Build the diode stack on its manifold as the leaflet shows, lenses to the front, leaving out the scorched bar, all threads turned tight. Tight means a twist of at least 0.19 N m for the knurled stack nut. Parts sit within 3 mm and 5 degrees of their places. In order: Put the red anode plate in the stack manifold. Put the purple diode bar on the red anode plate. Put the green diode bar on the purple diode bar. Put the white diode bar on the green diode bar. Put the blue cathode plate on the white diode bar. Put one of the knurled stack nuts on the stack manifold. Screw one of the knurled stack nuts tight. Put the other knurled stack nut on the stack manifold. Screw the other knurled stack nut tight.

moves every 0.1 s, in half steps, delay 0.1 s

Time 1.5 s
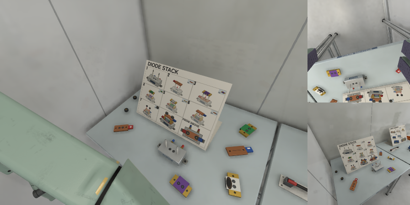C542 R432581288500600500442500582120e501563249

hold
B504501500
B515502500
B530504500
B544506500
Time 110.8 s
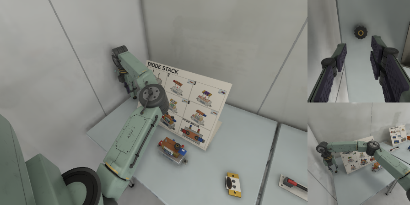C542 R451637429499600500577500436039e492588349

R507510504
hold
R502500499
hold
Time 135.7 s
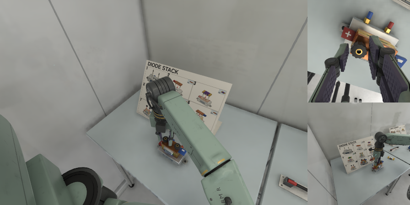C542 R499628337500600500599500483032e530586254

R499500498500392500500e500502500
R500500500500390500500e499500498
R500500500500390500500e502504499
R500500500500390500500e500500500
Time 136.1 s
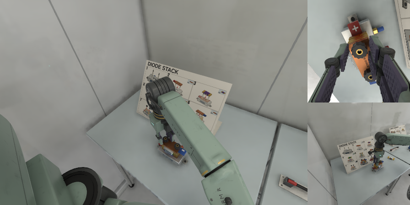C542 R499628337500600500582500557032e530586254

R500500500500392500500e502504499
R502500499500390500500e499500498
R500500500500390500500e496490499
R500500500500392500500e498494499
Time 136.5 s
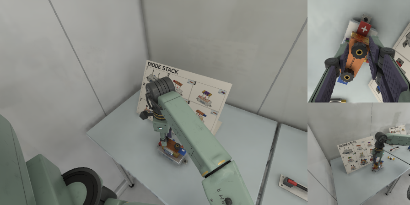C542 R499628337500600500517500599032e530587254

R500500500500392500500e500500500
R500500500500388500500e500500500
R500500500500390500500e501504504
R500500500500390500500e499498502
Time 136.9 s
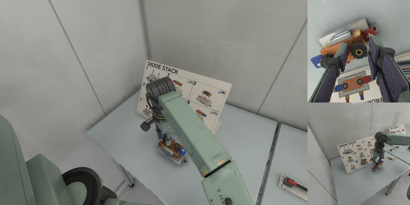C542 R499628337500600500444500583032e530586254

R502500501500390500500e505512505
R502500499500396500485
R500500500500432500500e508522508
R498502501500470500500e498496501
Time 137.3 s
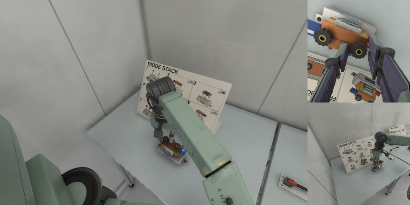C542 R499628337500600500402500520032e531590255

R500500500499492498500
hold
hold
hold
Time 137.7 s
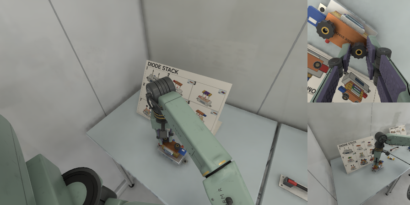C542 R499629337500600500400500506024e531589255

hold
R500500500500544500500
R500500500500588500500e478448481
R500500500500608500500
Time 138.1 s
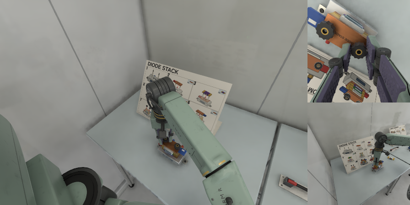C542 R499629337500600500401500517024e530588255

R500500500500610500500
R499500498500608500500e487476491
R499500498500612500500e497496497
R500500500500610500500e502502499
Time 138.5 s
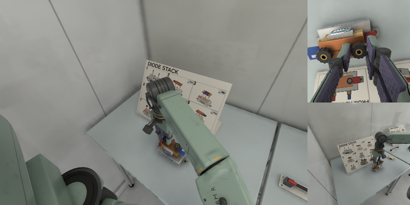C542 R499629337500600500442500581024e526577251

R500500500500610500500e500500500
R500500500500608500500e502502499
R500500500500608500500e500500500
R500500500500612500500e502502499
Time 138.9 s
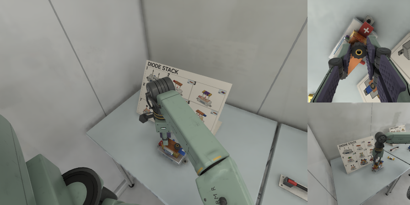C542 R499629337500600500515500599024e526578251

R500500500500612500500e502504499
R500500500500612500500e497494497
R500500500500610500500e498496499
R500500500500610500500e502506501
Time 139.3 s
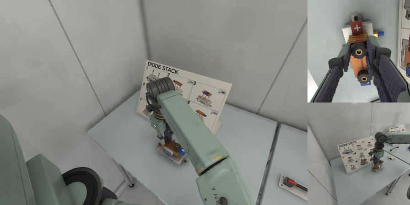C542 R499629337500600500581500558024e526577251

R500500500500612500500e500500500
R500500500500612500500e500500500
R500500500500608500500e502506501
R500500500500610500500e500500500
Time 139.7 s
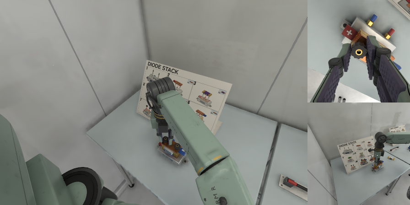C542 R499629337500600500599500484024e526577251

R500500500500608500500e500500500
R500500500500608500500e502506501
R500500500500610500500e500500500
R500500500500610500500e500498500
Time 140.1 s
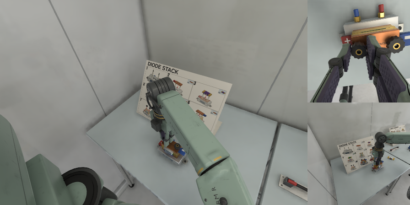C542 R499629337500600500558500419024e526578251

R500500500500610500500e496492499
R500500500500610500500e498496499
R500500500500608500500e498498501
R500500500500610500500e496492499
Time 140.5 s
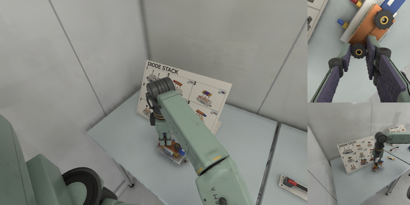C542 R499629337500600500484500401024e525577251

R500500500500602500510
R500500500500568500508
hold
hold
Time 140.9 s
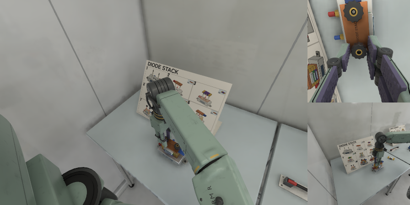C542 R499629337500600500426500433031e523573250

R500500500500500500500
hold
hold
hold
R500500500500456500500e517530508
